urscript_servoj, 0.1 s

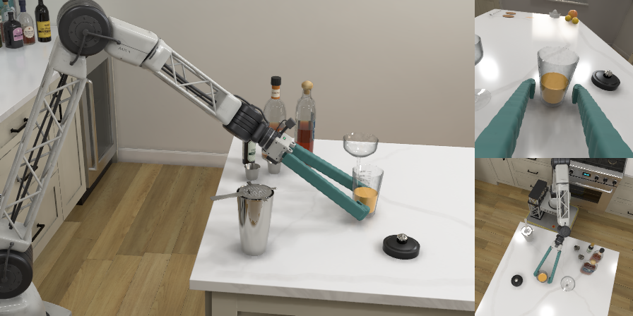R joints 64 18 112 -102 27 -61, 339 -972 951, -7 -86 -50, -100 7 0, 98. Torso joints 171. Camera -1350 -899 1800, 90 16 -40, 18 -98 2
servoj([1.1112, 0.3164, 1.9498, -1.7760, 0.4673, -1.0584])
rq_move(123)
set_torso([0.171])

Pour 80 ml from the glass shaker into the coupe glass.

servoj([1.1126, 0.3209, 1.9494, -1.7939, 0.4685, -1.0422])
